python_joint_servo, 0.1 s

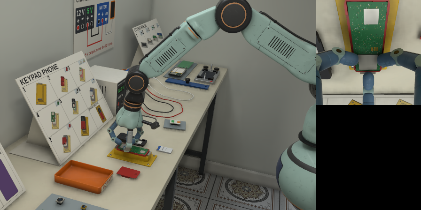R joints -19 48 83 -6 36 -45, 563 196 32, 12 2 -99, 37 93 6, 29, tips 0 -25 132, 20 12 132, -18 10 131. Torso joints 284. Base. Camera 17 1185 654, 37 -85 -38, -90 -44 9
arm.servo_j([-0.332, 0.843, 1.442, -0.110, 0.622, -0.777])
arm.gripper.move(0.029)
arm.move_thumb(0.000, -0.025, 0.132)
arm.move_index(0.020, 0.012, 0.132)
arm.move_middle(-0.018, 0.010, 0.131)
torso.move(0.284)
base.move(0.000, 0.000, 0.000)

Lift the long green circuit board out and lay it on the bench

arm.servo_j([-0.332, 0.840, 1.443, -0.110, 0.625, -0.777])
arm.gripper.move(0.013)
arm.move_thumb(0.000, -0.022, 0.131)
arm.move_index(0.016, 0.009, 0.130)
arm.move_middle(-0.016, 0.009, 0.130)
